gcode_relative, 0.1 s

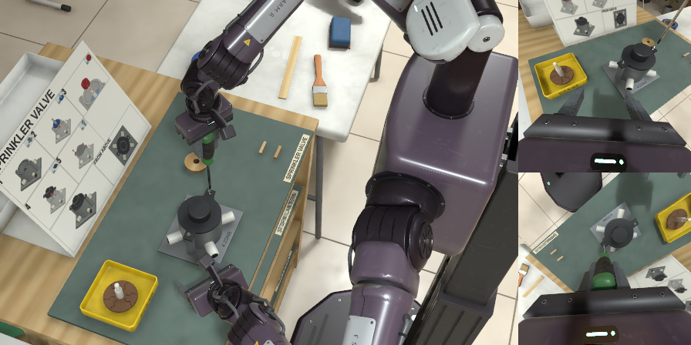R 494 -6 269, 2 -1 -100, 50 87 0, 29. L 422 218 131, 63 -43 -65, -57 -82 0, 76. Base. Camera 91 801 1434, 19 -55 -81, -94 -35 1

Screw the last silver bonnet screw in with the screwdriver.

T1 G91 G1 X0.0 Y0.3 Z-1.0 A0.0 B0.0 C0.0 S0.3
